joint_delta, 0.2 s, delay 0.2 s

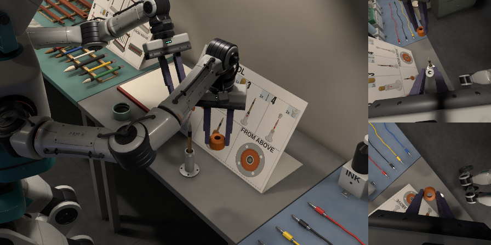R joints 105 48 -84 74 95 -109 -31, 525 -349 231, 0 -1 -100, -85 53 0, 41. L joints 80 -3 -47 69 77 -94 156, 505 -142 244, 1 -57 -82, -100 -2 0, 26. Torso joints 247. Camera 51 -1197 1075, 32 71 -63, 91 -41 0

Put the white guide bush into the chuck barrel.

R500500500500500500502490 L525431488417480529490474
